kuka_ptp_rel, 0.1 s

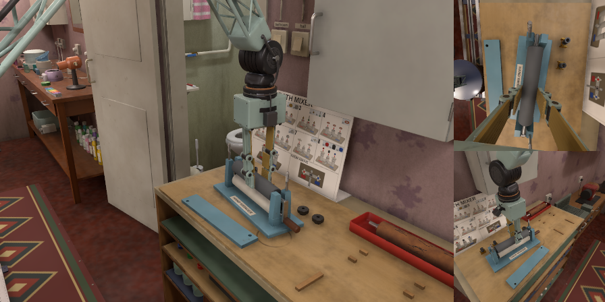R joints -4 42 101 -2 38 -74, 815 56 115, 0 -2 -100, 98 -18 0, 41. Torso joints 164. Base. Camera 151 -632 591, 58 72 -38, 78 -63 0

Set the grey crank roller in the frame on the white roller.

PTP_REL {A1 -0.14, A2 0.29, A3 -0.25, A4 -0.33, A5 0.14, A6 0.40}
GRIP(51.9)
